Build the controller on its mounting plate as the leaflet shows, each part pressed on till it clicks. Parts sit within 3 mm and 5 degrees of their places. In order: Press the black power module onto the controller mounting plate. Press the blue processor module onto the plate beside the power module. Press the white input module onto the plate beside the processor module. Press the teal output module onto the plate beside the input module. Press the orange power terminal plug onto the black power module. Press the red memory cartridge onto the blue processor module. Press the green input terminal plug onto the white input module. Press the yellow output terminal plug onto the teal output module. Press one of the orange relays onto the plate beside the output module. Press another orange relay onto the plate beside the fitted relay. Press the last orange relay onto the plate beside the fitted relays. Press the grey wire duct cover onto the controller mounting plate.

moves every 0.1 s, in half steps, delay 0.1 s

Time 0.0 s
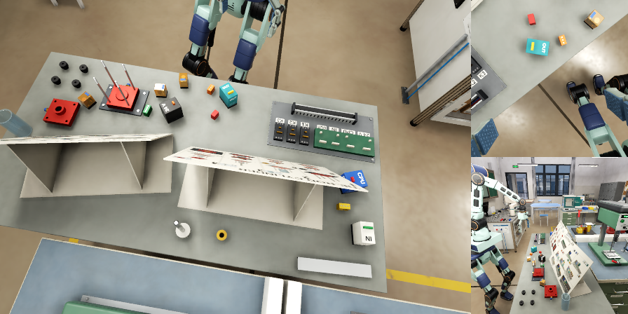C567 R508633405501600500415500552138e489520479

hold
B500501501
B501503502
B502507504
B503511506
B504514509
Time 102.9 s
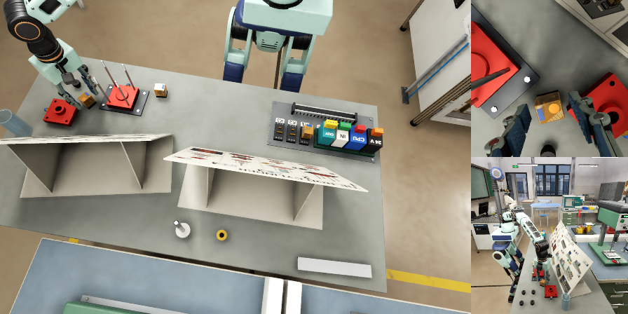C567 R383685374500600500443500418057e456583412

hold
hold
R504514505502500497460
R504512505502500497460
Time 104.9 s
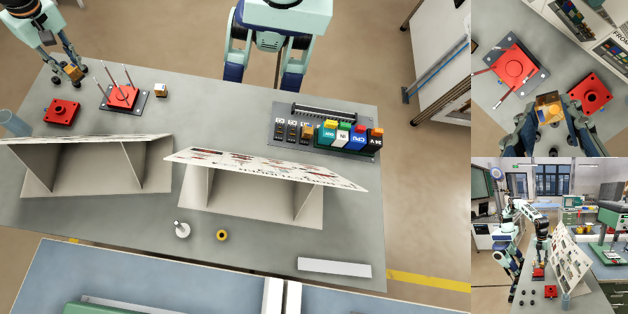C567 R392648372499600500444500417033e465562414

R586466488501494498500
R605486484501492498500
R618496486501490498500
R623500487501490498500e575438507
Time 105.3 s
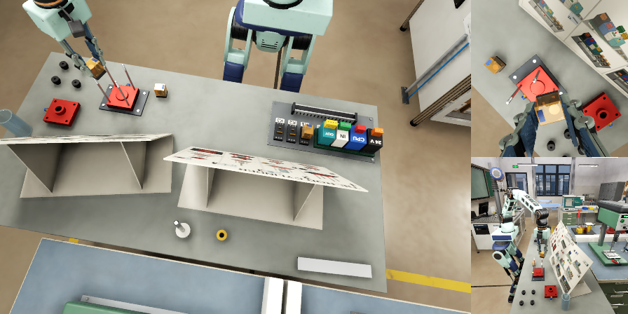C567 R416641369499600500449500414033e483541417

R624502485499490497500e572448508
R625502483499490497500
R624502485501490498500
R625504486501488498500
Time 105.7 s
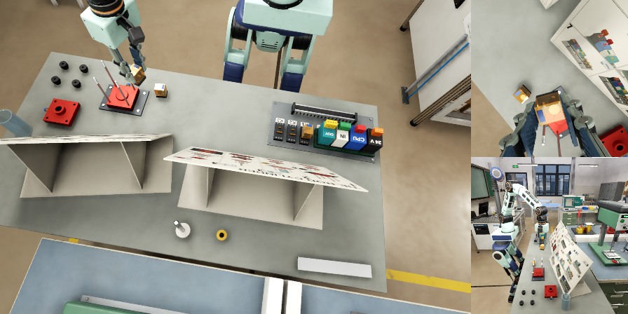C567 R440642367500600500455500411033e495532419

R624506485501488498500
R622508484501488498500
R625512483499488497500
R624514485499488497500
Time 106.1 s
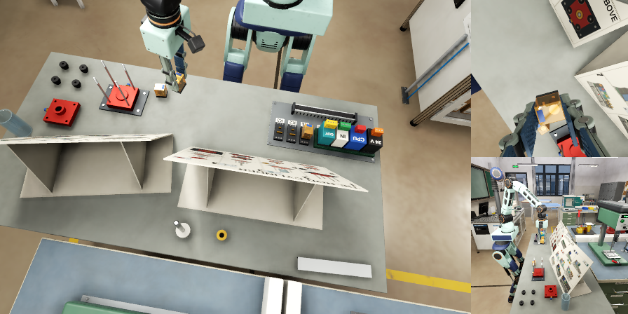C567 R467643363499600501463500407033e508525422

R621514486501488498500
R622516484501488498500
R622520484499488497500
R622524484499488497500
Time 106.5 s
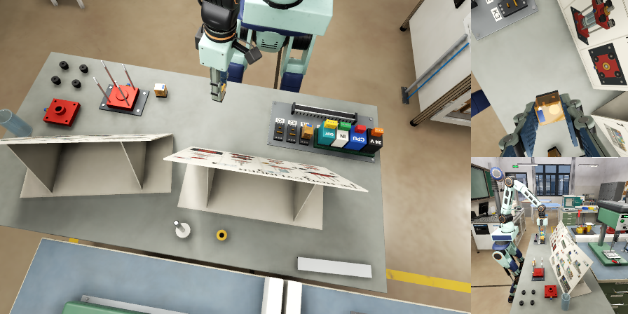C567 R494647360499600501472501404033e517522424

R622526484499490497500
R621530486499490497500
R620536487501490498500
R618542486501492498500
